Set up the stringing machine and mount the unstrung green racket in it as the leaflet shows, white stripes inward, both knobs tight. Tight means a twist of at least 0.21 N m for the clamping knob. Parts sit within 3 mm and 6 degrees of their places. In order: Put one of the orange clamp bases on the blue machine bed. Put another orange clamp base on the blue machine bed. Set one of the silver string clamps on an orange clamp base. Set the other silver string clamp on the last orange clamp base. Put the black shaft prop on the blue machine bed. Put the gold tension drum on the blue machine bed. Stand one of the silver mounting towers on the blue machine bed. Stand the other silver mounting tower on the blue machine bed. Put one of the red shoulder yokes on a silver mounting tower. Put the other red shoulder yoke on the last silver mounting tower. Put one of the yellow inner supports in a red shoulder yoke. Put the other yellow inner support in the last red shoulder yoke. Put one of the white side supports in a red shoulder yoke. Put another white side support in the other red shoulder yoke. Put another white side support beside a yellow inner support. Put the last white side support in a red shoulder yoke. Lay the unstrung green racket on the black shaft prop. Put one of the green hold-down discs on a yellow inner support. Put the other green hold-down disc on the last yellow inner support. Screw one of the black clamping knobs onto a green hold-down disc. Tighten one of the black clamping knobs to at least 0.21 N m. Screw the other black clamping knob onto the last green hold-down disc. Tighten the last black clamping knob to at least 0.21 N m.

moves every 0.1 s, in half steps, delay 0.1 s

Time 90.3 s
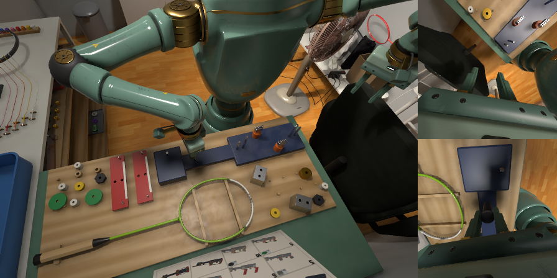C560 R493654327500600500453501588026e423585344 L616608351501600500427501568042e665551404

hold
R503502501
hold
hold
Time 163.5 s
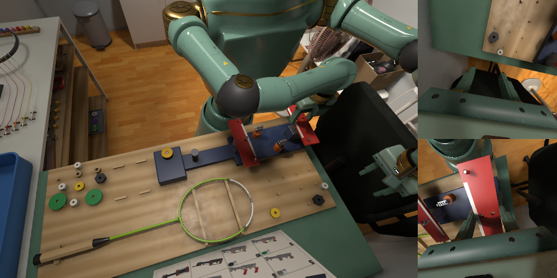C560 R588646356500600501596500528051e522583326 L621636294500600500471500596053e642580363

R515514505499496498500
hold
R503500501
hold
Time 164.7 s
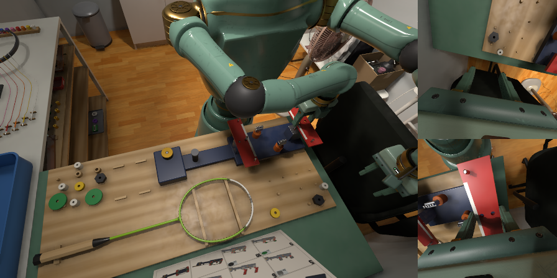C560 R590649356501600500595499531051e523585327 L621636294500600500471500596053e642580363

R498510501
R499510503
R499510503
R498510501
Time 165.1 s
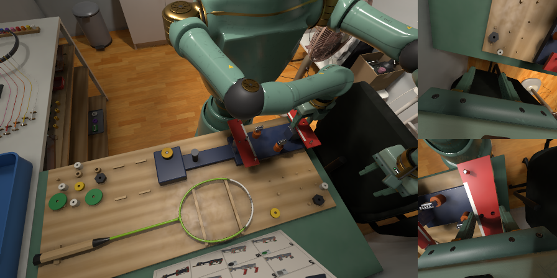C560 R590652356501600500595499531051e523586327 L621636294500600500471500596053e642580363

R498510501
R500510500
R500508500
R500512500
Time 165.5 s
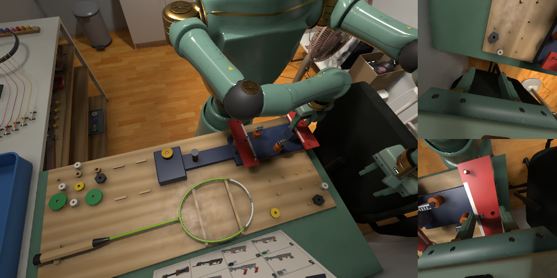C560 R590653356501600500595499531051e523587327 L621635294501600500471500596053e642580363

R500516500
R500498500
hold
hold
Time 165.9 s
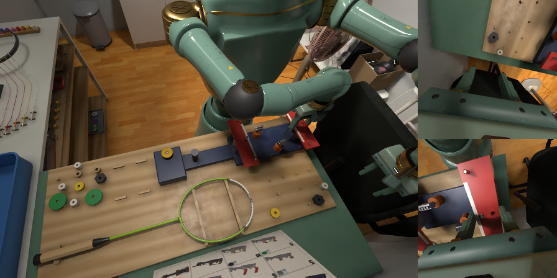C560 R590653356501600500595499531052e523587327 L621636294500600500471500596053e642580363

hold
hold
hold
R499498503
hold
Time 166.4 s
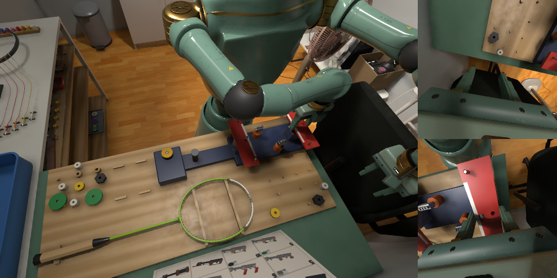C560 R590653356501600500595499531051e523587327 L621636294500600500471500596053e642580363

R500500504
R500500504
R498498504
R496498500
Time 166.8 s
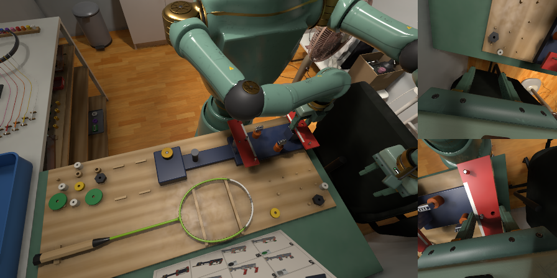C560 R590654356502600500595498531051e523587327 L621636294500600500471500596053e642580363

hold
hold
R500498500
R504498500
hold
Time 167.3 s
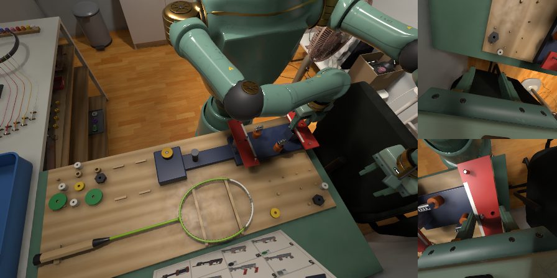C560 R590654356501600500595499531051e523587327 L621636294500600500471500596053e642580363

R499496498
R496496498
R497498499
R499502503
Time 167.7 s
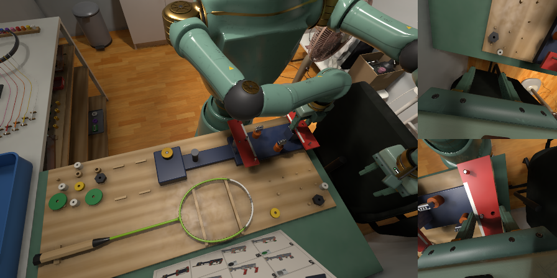C560 R590653356502600501595498531051e523587327 L621636294500600500471500596053e642580363

R499506503
R499508503
R498510501
R498510501
